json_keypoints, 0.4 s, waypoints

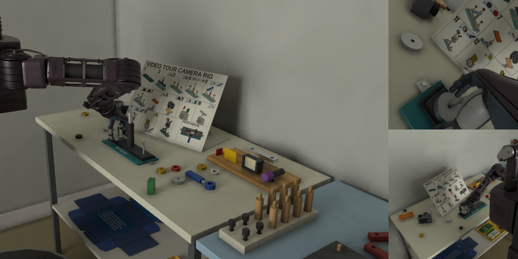R 460 -29 32, 1 -4 -100, 96 26 0, 54, tips 13 6 105, 20 73 105, 5 73 105, -8 34 50, -18 34 45. Base. Camera -287 -1436 636, 59 74 -34, 79 -61 3
{"arm": {"points": [458.0, -24.2, 151.6, 423.6, -38.7, 31.6, 495.4, -19.1, 31.8], "thumb": [12.7, 5.8, 104.8], "index": [20.1, 72.9, 105.3], "middle": [4.8, 72.6, 105.5], "ring": [-8.2, 33.8, 49.6], "little": [-18.3, 34.0, 45.5]}, "base": [0.0, 0.0, 0.000]}

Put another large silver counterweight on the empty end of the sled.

{"arm": {"points": [459.3, -39.3, 273.7, 423.1, -52.2, 154.0, 496.5, -36.1, 153.7], "thumb": [12.8, 5.5, 104.7], "index": [20.0, 73.1, 105.3], "middle": [4.8, 73.5, 105.5], "ring": [-8.1, 33.4, 54.7], "little": [-17.3, 32.5, 49.9]}, "base": [0.1, 0.1, 0.000]}
